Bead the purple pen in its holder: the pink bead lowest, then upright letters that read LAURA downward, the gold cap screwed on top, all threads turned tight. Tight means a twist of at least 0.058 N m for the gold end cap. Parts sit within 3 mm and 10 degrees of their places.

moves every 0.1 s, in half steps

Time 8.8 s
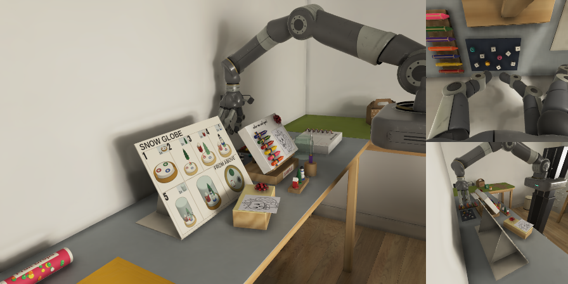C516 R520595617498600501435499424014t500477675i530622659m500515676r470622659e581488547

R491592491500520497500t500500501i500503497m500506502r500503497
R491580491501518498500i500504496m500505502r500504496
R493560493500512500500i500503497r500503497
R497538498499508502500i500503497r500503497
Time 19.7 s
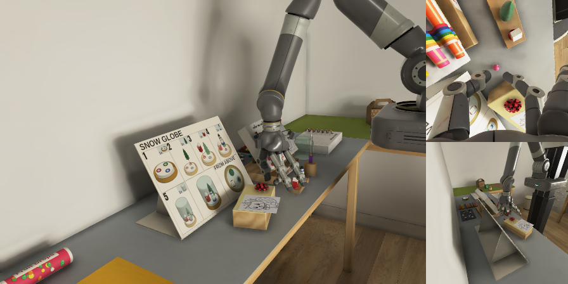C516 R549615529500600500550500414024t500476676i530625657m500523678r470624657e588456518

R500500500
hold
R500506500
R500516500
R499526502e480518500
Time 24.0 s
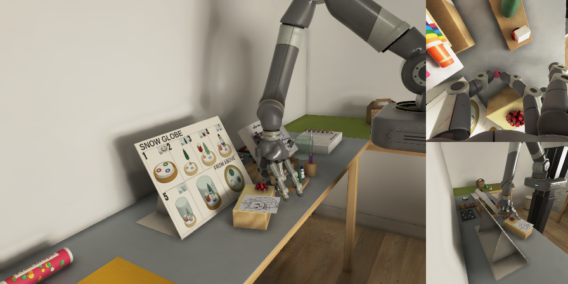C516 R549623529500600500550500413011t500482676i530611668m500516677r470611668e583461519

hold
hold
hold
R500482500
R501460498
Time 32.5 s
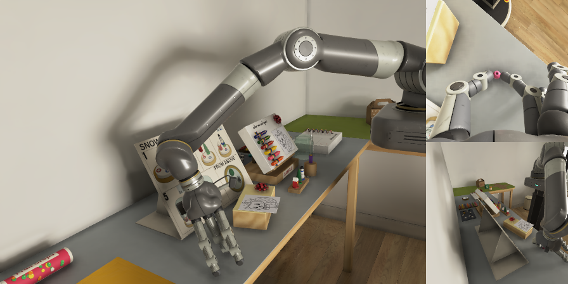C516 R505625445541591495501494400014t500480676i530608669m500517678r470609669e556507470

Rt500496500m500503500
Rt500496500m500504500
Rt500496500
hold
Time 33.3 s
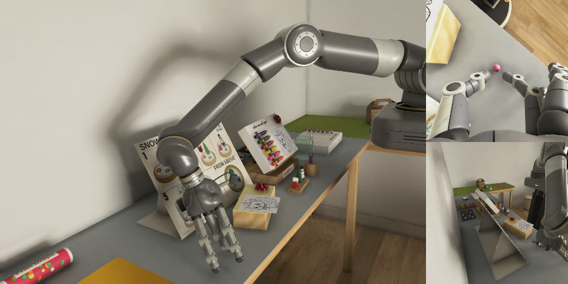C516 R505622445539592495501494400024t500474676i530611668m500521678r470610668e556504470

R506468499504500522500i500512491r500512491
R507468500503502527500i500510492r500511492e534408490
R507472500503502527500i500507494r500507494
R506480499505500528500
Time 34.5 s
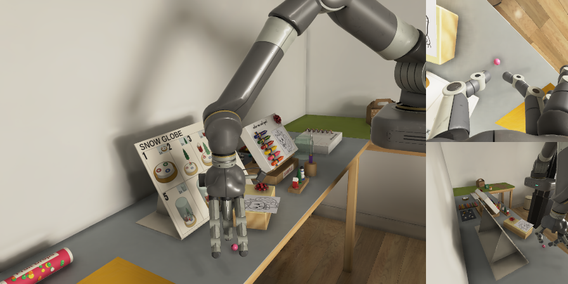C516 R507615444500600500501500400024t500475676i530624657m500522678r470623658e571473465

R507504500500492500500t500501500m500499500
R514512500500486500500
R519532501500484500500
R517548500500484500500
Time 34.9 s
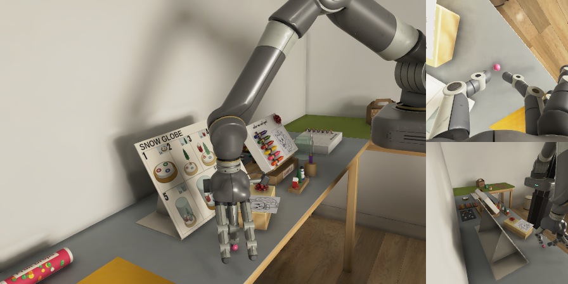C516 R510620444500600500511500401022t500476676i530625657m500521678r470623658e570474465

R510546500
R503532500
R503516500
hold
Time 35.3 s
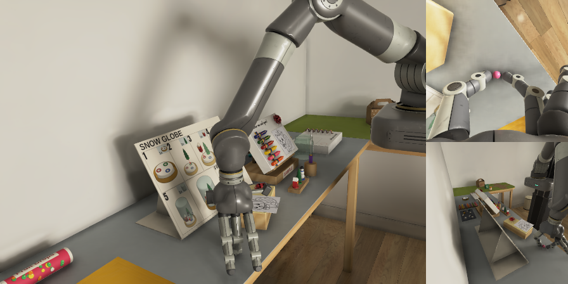C516 R511626444500600500513500401022t500476676i530625657m500521678r470623658e568478465

hold
R500500500
Rt500504500m500496500
R500500500500498500500m500495500
Rt500504500m500495500
Rt500504500m500495500
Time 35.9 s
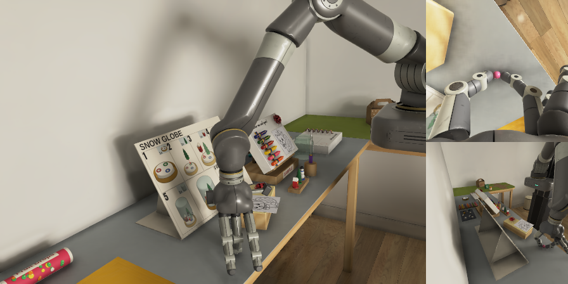C516 R511625444500600500514500401015t500480676i530625657m500517678r470623658e568478465

Rt500502500m500499500
Rt500502499i500498502m500495498r500499500
Ri500494505r500497503
R500496500t500503499i500493506m500493498r500496504
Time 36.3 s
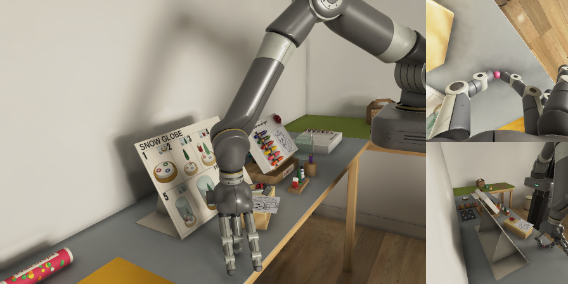C516 R511625444500600500514500401013t500480675i530621660m500516678r470620662e568478465

R500492500500500497500i500492506m500494498r500497502
R497490500499500487500i500492506m500495498r500497502
R494488501501500478500i500493505
R493492503500500473500m500496499
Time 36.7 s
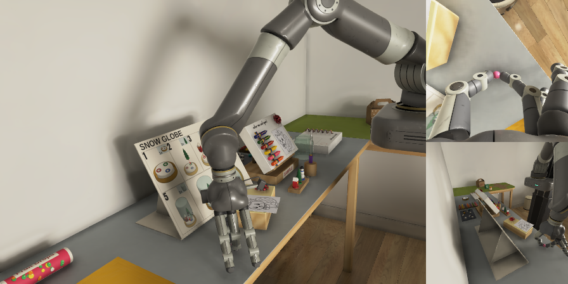C516 R510623444511599500514499401012t500480676i530612666m500516678r470612667e566481466

R493496500500500473500i500497502
R496502499500500473500
R496504499500500473500
R494506501501500471500
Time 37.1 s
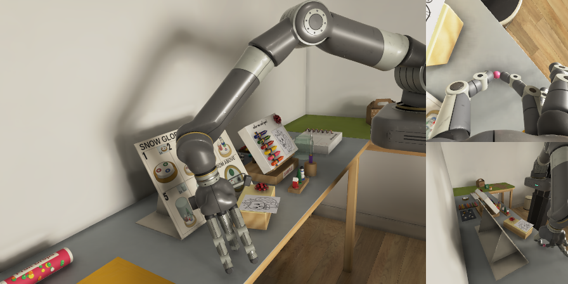C516 R510623444532595500514496401012t500480676i530611668m500516678r470612668e560492468

R494508501500498473500i500499501m500494498
R497508500499500484500i500498501r500504497
R500506500499500494500i500499501m500496498r500503498
Rt500501500i500500499m500499500r500501499
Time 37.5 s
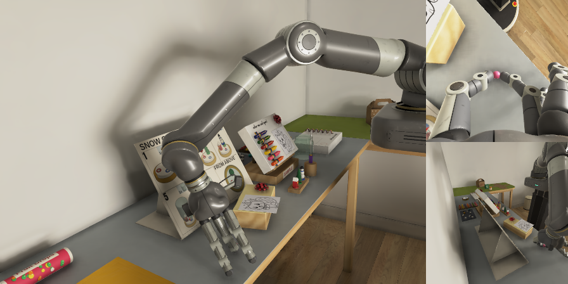C516 R509625444541591500514494401012t500480676i530609669m500516678r470613667e557503468

R500502500t500499500i500501499m500501500r500499500
R500502500t500498500m500502500r500499501
Rt500496500m500503500
Rt500495500i500501500m500504500
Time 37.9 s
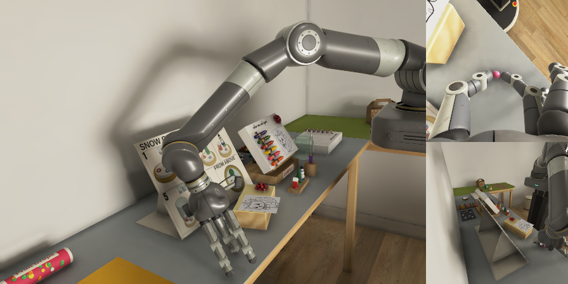C516 R509625444541591500514494401018t500478676i530610668m500519679r470612667e557504468

Rt500497500i500505497m500505500r500503498
Ri500507495r500506495
hold
hold
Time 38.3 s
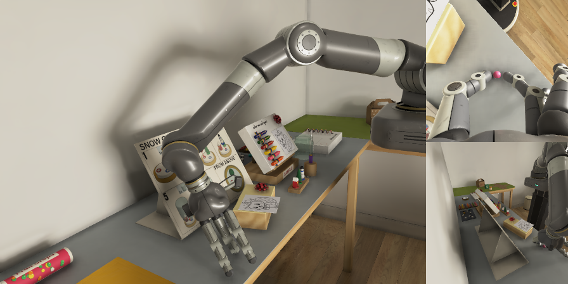C516 R509625444541591500514494401024t500476676i530617663m500523679r470614666e557504468

R500498500
R500490500r500504497
R500480500500500503500i500502498r500506495
R502472501501500513500i500505496
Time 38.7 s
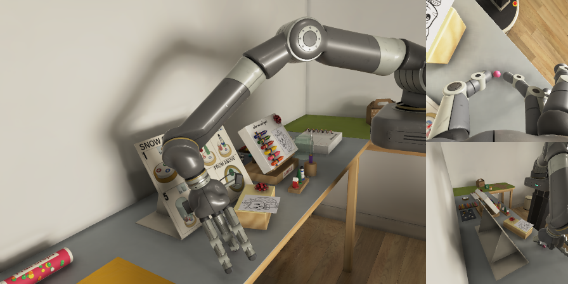C516 R509622444539592500514494401024t500476676i530618662m500523679r470616665e558501468

R504468501501502523500i500506496r500505496
R507468500500502527500r500509492
R508472499500502527500i500502498
R507480500500500527500i500501499r500505496
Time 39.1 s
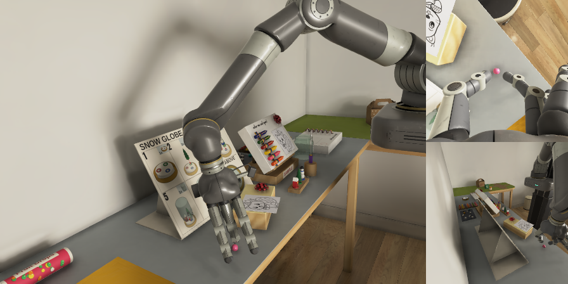C516 R510616444520598500514497401024t500476676i530623658m500523679r470621661e564484468

R506486502500500527500r500505496e536440491
R506492502500500527500e535448488
R506494499499500526500e531458488
R503496500498500516500
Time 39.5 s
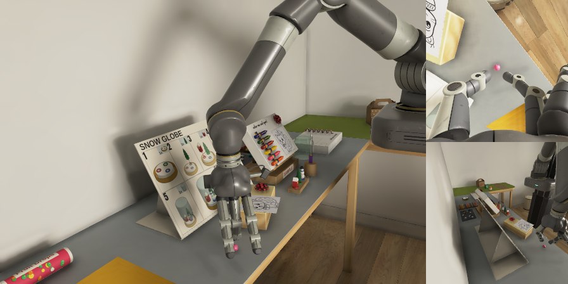C516 R511615444501600500514499401024t500476676i530625657m500523679r470623658e572472466

R502498501501500506500
hold
hold
R501524498500496500500m500499499
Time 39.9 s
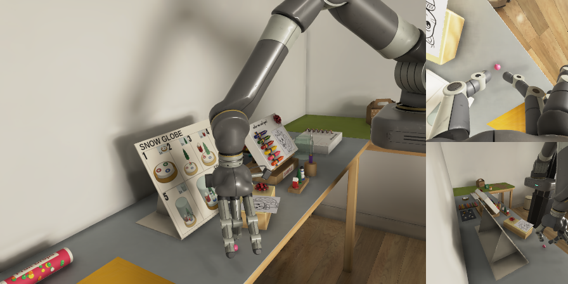C516 R511615444500600500514500401024t500476676i530625657m500523678r470623658e573471466

R501546496500492500500
R501552496m500499500
R501542498
R503524500
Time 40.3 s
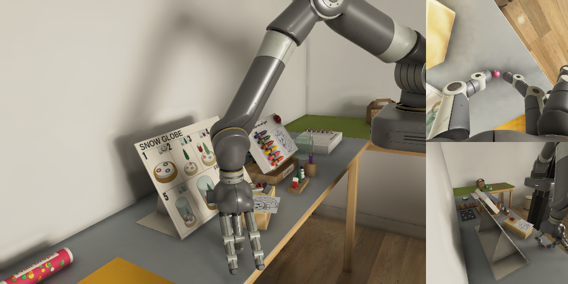C516 R511625444500600500517500401023t500476676i530625657m500522678r470623658e568478465

R500508500
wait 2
Rt500505500m500495500
hold
Rm500494500
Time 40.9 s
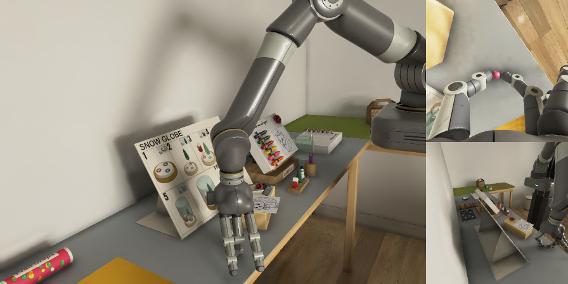C516 R511625444500600500517500401017t500478676i530625657m500519678r470623658e568478464

Rt500505500m500495500
Rt500502500i500499501m500497499r500501499
Rt500503499i500494505m500495498r500498502
R500500500i500493506r500496504
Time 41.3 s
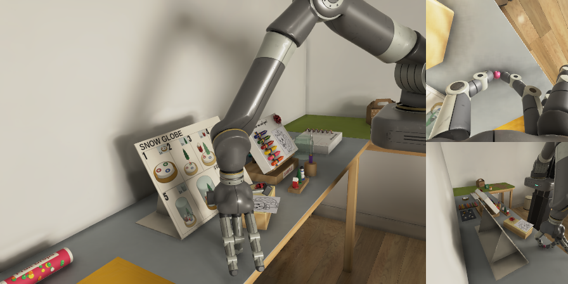C516 R511625444500600500517500401013t500480676i530623658m500516678r470622659e568478464

R500496500t500505499i500492506m500493498r500495504
R500490500i500492506r500495504
R500484500i500493505m500494498r500496503
R498486496498496506500t500504498i500493505r500496503
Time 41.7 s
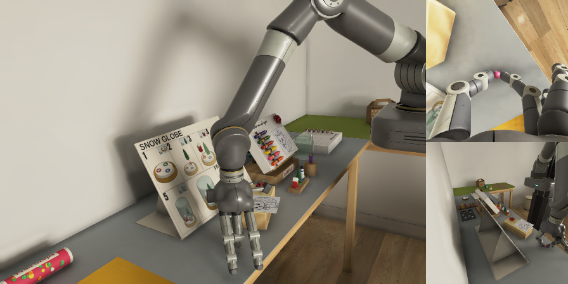C516 R511624444500600500517500401012t500481676i530613666m500516678r470616664e569477465

R497490488497492518500
R497494480494488525500r500497502
R496496478493486530500
R495500479493486530500i500499501r500497502
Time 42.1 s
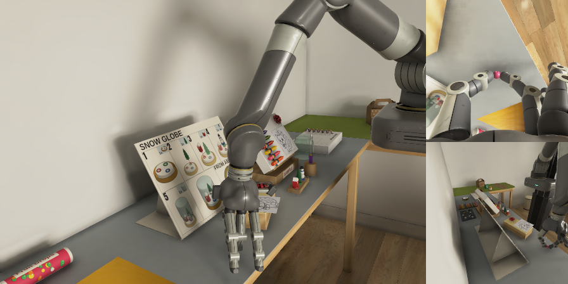C516 R510622440483599496525500403012t500481676i530609669m500516678r470613667e573472463

R495504479492488529500
R495506479489488529500r500497502
R495510479489486529500i500500499
R496510485492490521500
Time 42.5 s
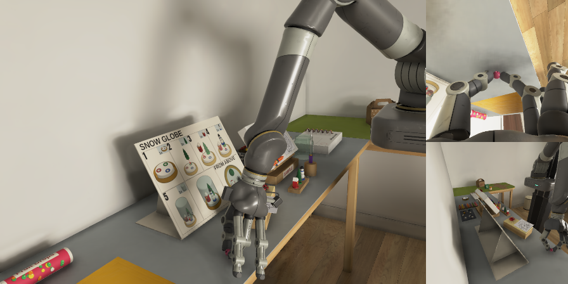C516 R508623435463592486535500406012t500481676i530608670m500516678r470610668e575471459

R499510492497496510500
R500508500i500500501r500499500
R500506503
hold
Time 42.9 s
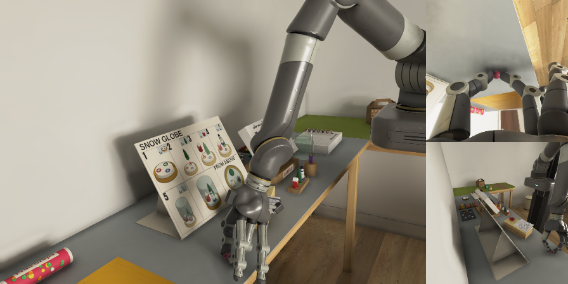C516 R508625434460590484536500407012t500481676i530609669m500516678r470608669e574473457

Ri500501499
Ri500504497r500499501
R500500500
Ri500500499
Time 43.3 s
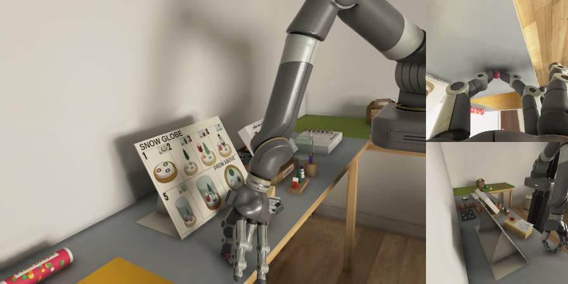C516 R508625434460590484536500407012t500481676i530612667m500516678r470608670e574473457

Rt500502499i500498501m500497499r500500499
Rt500499500i500499501m500499500r500501499
Rt500498500m500502500
R500500500t500497500m500503500
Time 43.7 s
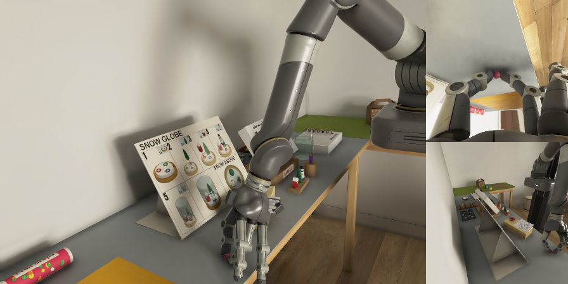C516 R508625434460590484536500407015t500479676i530611668m500518679r470609669e574473457

Rt500496500m500504500
Rt500495500i500503497m500505500r500504497
Ri500509493r500510493
Rt500496500i500511491r500511492
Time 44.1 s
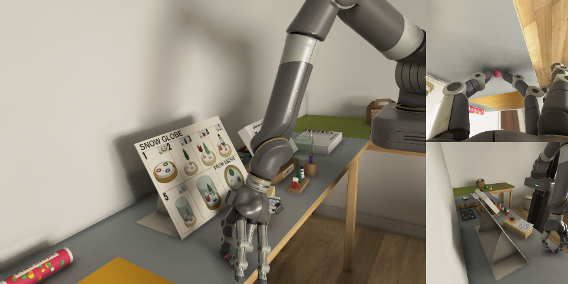C516 R508625434460590484536500407024t500475676i530616664m500522679r470615664e574473457

Rt500498500i500510492r500509494
Rt500499500i500506495r500507495
R500494500i500504497
R500484500m500500499r500502498
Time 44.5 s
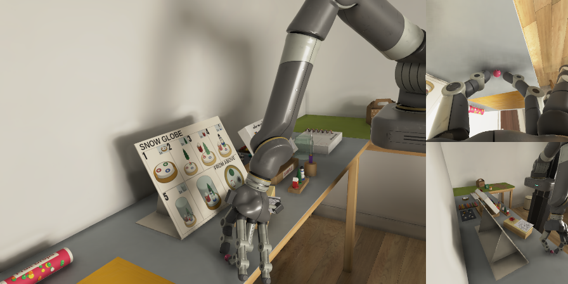C516 R508624434460590484536500407026t500474676i530624657m500523679r470624658e575473457

R500474500502498494500t500501500i500501499
R497468498506500482500r500501499
R494470498509500474500r500503497
R493474500510500473500t500501500
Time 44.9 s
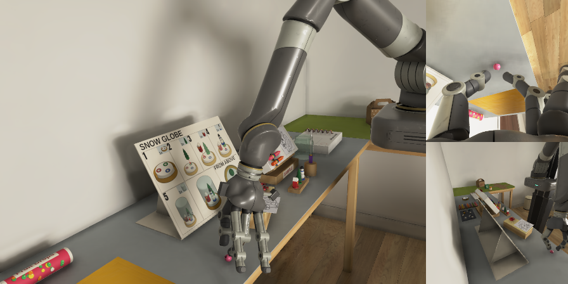C516 R507618434472595489537500407025t500475676i530624657m500523678r470622659e575469463

R494478498511500471500
R494482498511500471500
R494488498513500472500
R495492497511500471500
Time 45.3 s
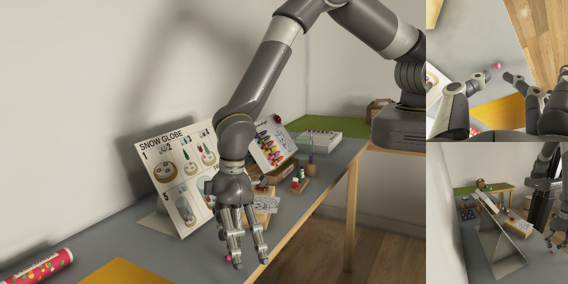C516 R506615433493600498537500407024t500475676i530624657m500523678r470622659e572472465

R495496497508500479500
hold
hold
hold
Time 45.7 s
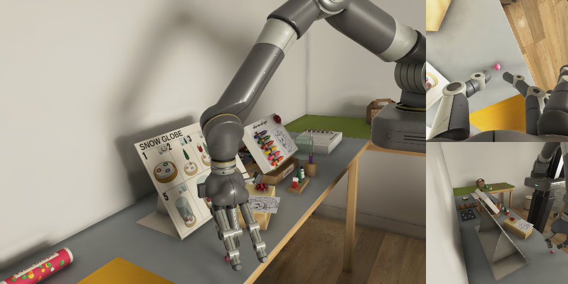C516 R506615433500600500537500407024t500475676i530625657m500523678r470622659e569476465

hold
R501522498t500501500m500498500r500502498
R504544498501498498500t500503499i500494505m500495499r500499501
R501552498t500501500i500500501m500499500r500502498
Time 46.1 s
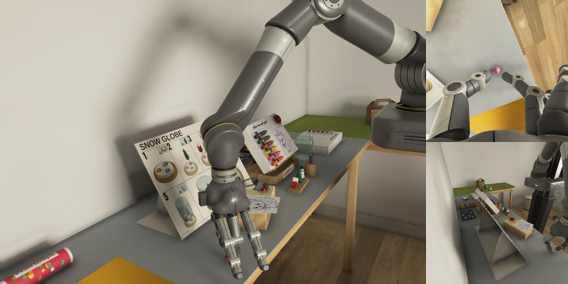C516 R506621433500600500538500407021t500476675i530622659m500520677r470621660e568479464

R500544500500498500500t500503499i500496503m500496499r500500499
R502524501t500500501i500503498m500502501r500504496
R500506500
R500500500r500503497
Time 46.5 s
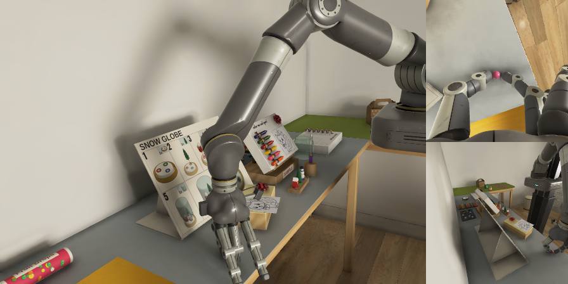C516 R506625433500600500538500408021t500477676i530624657m500521678r470620661e566484463

Rr500503497
Rt500505500m500496500r500505495
Rt500506500m500495500
Ri500501499m500495500
Rt500502499m500498499r500506495
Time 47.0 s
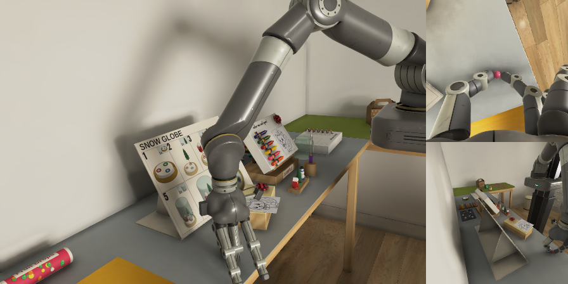C516 R506625433500600500538500408014t500481676i530624658m500518678r470619662e566483463

Rt500504499i500499501m500494498r500503497
Ri500496503r500499500
Ri500495504r500496503
R500496500t500504499i500495504r500492506
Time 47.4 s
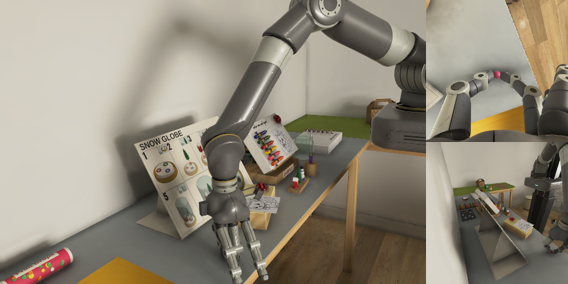C516 R506625433500600500538500408012t500481676i530620661m500517678r470619661e566483463

R500492500i500493505r500493505
R500488500i500493505r500492506e505492496
R500486500499500502500e508486499
R502488501493500513500i500494504r500496503e514472505
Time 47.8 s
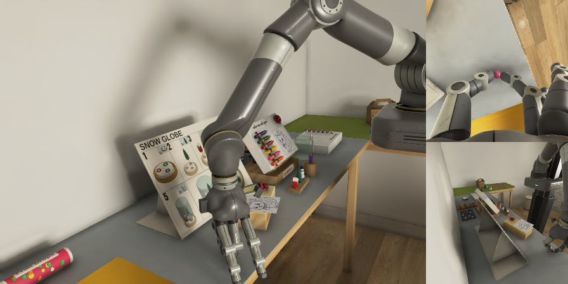C516 R506623433500600500538500408012t500482676i530613666m500517678r470611668e567482463

R505492503491500523500
R508494506490500527500
R508498503487502528500
R506500502487502528500
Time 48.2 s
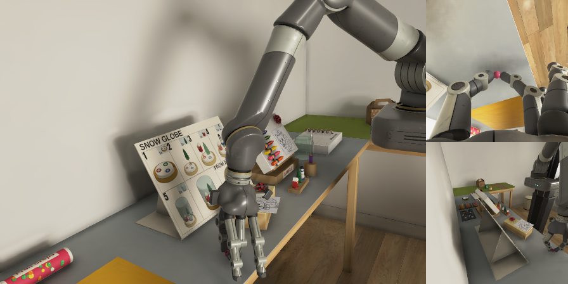C516 R507622433481598492538500407012t500482676i530608669m500517678r470609669e571474464

R505500503489500529500
R506502502489500529500
R506502502489500529500
R505504503489500529500
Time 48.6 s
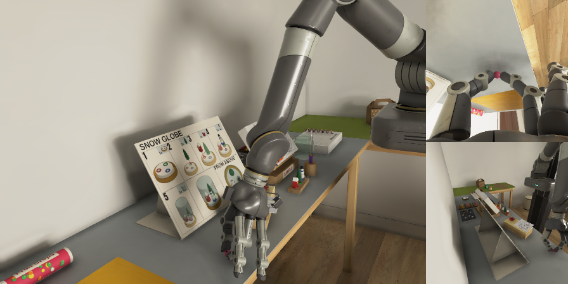C516 R508622433460590484537500407012t500482676i530608669m500517678r470609669e575471459

R505506503488500531500
R506508502488500531500
R505510503489500529500
R503510502489500529500
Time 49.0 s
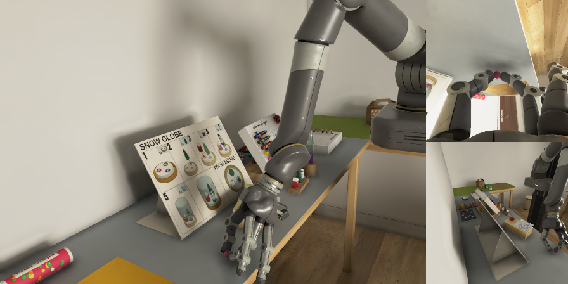C516 R508624434442578477537500407012t500482676i530608669m500517678r470609669e575475452

R504510501490500527500
R503510502494500518500
R502508501
R498506499
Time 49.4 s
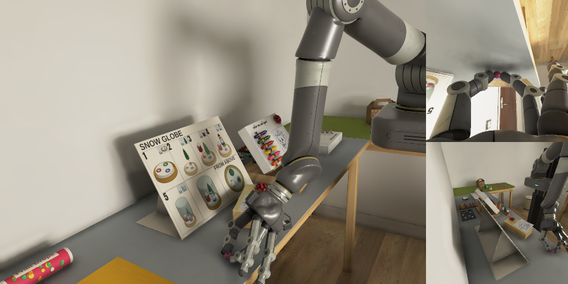C516 R509625434432569473537500407012t500482676i530608669m500517678r470609669e573481450

R498504499
hold
R502502501
Rt500503499i500501500
Ri500501499r500501499
Rt500502499m500497499
Rt500501500i500499500m500499500r500501500
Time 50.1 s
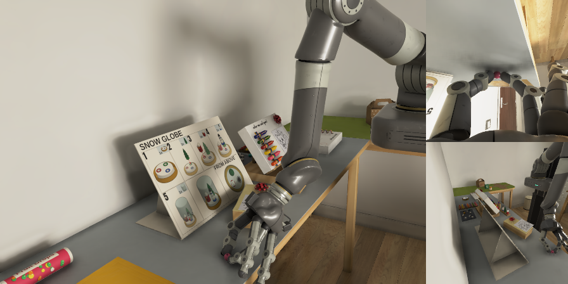C516 R509626434432568473537500407012t500482676i530609669m500517678r470609669e572481449

Rt500499500m500501500r500500501
Rt500498500m500502500r500499501
Rt500496500m500503500
Rt500495500m500504499
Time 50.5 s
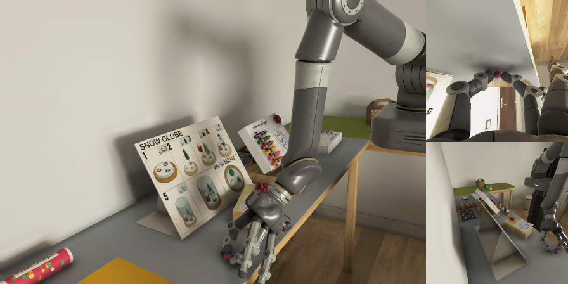C516 R509626434432568473537500407015t500481676i530608669m500520678r470607671e572481449

Rt500493500i500508495r500503498
Rt500493501i500511492m500502500r500515489
Rt500493500i500512491r500513490
Ri500509493r500509493
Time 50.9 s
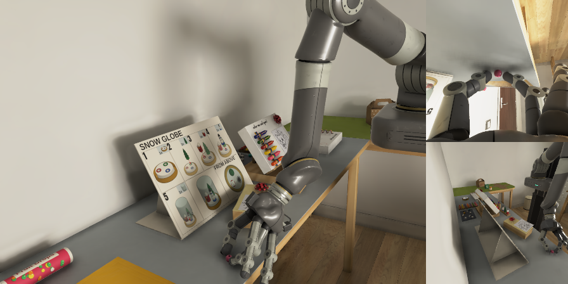C516 R509626434432569473537500407024t500476675i530618662m500523678r470616665e572481449

R500498500t500495501i500506495r500507494
R500490500r500507494
R498478499t500499501
R497474498504500488500t500502500i500501499
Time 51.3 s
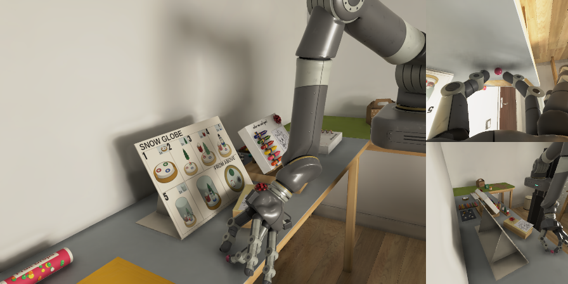C516 R509624434432569473537500407028t500472676i530624658m500523678r470623658e573479450

R494476498509500477500t500503500
R494476498511500471500r500501499
R496480499511500471500t500502500
R496480499511500471500
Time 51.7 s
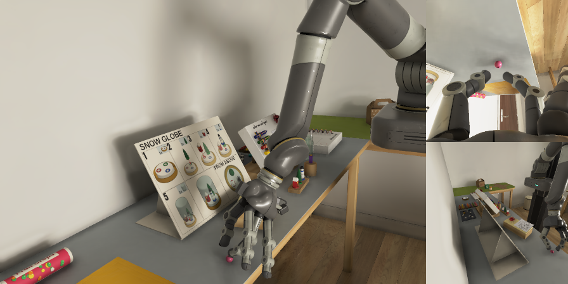C516 R508619434447582479537500407025t500474676i530624657m500523678r470624657e578470454

R495484497512500469500
R494484498512500469500
R494486498511500471500
R493488500511500471500
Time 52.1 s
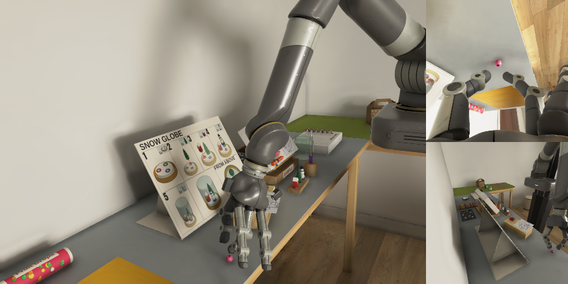C516 R507616434466593487537500407024t500475676i530624657m500523678r470625657e577467462

R494490498511502471500
R492492497511502471500
R494494498509500470500
R494498498509500470500
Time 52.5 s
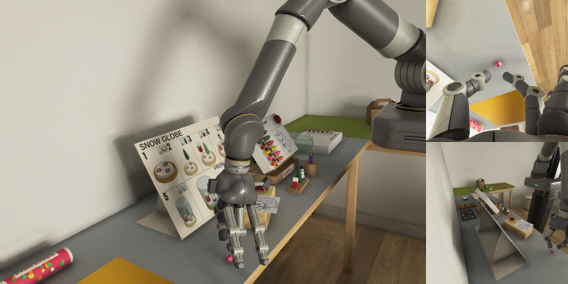C516 R506615433487599495537500407024t500475676i530624657m500523678r470625657e572471467

R494498498510500473500
R498500496507500483500
R501500498
hold
